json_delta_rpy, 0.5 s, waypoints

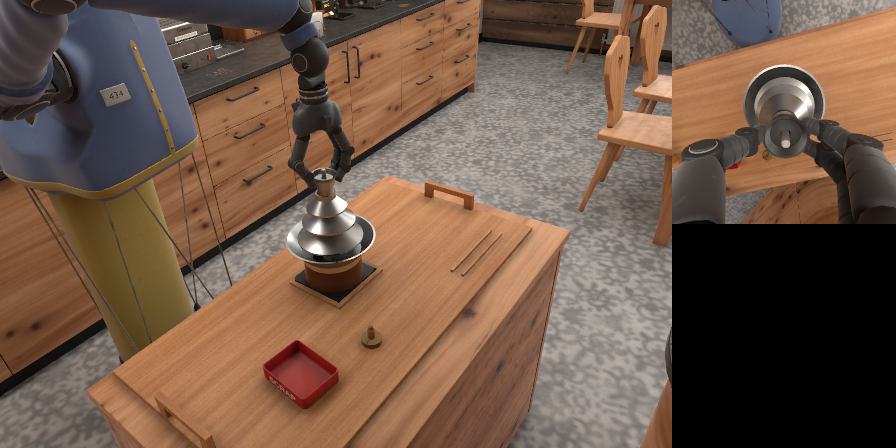R 698 28 310, 0 0 -100, 44 90 0, 40, tips 0 -31 176, 15 31 178, -15 31 178. Base. Camera 1296 -820 863, -47 69 -55, 85 51 -8

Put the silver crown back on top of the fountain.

{"arm": {"position": {"x": 1.0, "y": -0.1, "z": -4.2}, "rotation": {"roll": 0.0, "pitch": -0.1, "yaw": 0.0}, "grip": 0.16, "thumb": {"thumb_x": 0.0, "thumb_y": 6.1, "thumb_z": -1.1}, "index": {"index_x": 0.0, "index_y": -5.0, "index_z": -1.4}, "middle": {"middle_x": 0.0, "middle_y": -5.4, "middle_z": -1.1}}}
